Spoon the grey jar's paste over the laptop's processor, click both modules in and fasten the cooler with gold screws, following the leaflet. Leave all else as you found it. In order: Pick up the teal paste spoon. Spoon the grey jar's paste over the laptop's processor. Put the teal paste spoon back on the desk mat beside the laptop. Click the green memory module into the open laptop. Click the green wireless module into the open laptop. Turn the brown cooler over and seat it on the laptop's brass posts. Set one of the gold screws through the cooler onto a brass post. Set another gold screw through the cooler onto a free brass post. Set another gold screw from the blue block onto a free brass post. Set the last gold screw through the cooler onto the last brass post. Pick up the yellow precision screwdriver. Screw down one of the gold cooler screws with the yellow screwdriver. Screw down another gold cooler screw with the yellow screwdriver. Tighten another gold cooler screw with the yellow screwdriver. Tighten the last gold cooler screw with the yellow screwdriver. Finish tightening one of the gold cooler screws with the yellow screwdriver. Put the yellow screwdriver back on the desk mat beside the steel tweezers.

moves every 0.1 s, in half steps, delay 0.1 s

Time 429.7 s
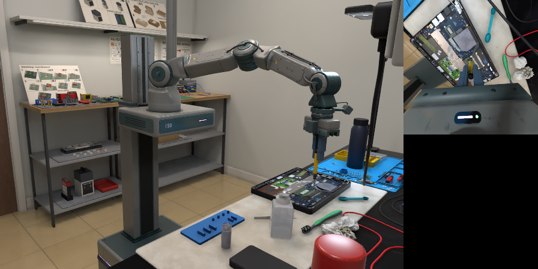C513 R597573481500600500531500405010e550492553

R495500503498390501500
R496500501498390501500e495488493
R496498501498390501500
R498500501499390503500
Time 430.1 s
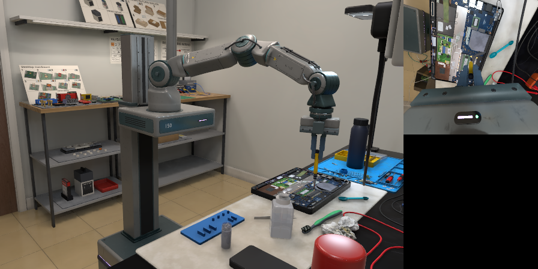C513 R597573482500600499590499457010e548488552

R496498498499392503500
R495498496498392501500
R495498496500390500500e488488489
R497500499498390501500
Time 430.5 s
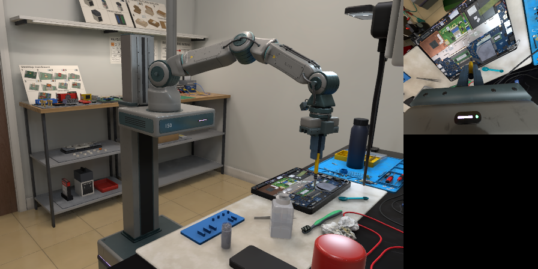C513 R596573482500600500590500543010e546486549

R498500497498390501500
R498500497498390501500
R499498496498390501500
R501500494498390501500e488496486
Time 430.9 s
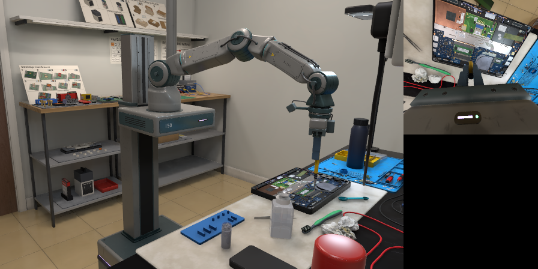C513 R595573481500600500531500595010e544484546

R501498494498390501500
R501500497498390501500
R503498498498390501500
R503498498498390501500
